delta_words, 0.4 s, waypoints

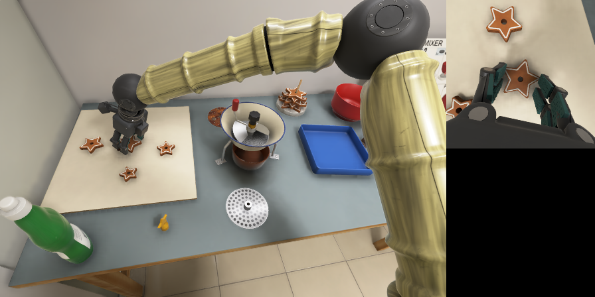R -268 518 457, -33 93 17, 43 -1 90, 64. Base. Camera 555, 6 76 65, 100 -8 0

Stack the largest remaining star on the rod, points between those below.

R right 0 close 17 B500500500
